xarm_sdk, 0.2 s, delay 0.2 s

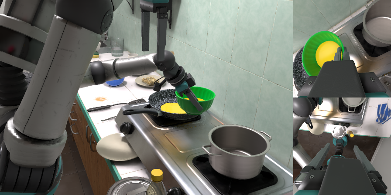R 339 -19 505, 0 0 -100, 0 -100 0, 80. L 594 123 239, 61 -8 -79, -38 -90 -21, 6. Camera 50 -652 691, 36 84 -41, 92 -39 1
right.set_servo_cartesian([339.2, -19.3, 504.7, -180.0, 0.0, -0.1])
right.set_gripper_position(850)
left.set_servo_cartesian([594.0, 123.3, 239.4, -165.4, -35.1, -31.6])
left.set_gripper_position(64)

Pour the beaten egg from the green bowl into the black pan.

right.set_servo_cartesian([338.9, -19.1, 504.9, -180.0, 0.0, -0.1])
left.set_servo_cartesian([622.0, 149.2, 258.9, -176.8, -39.7, -12.8])
left.set_gripper_position(2)
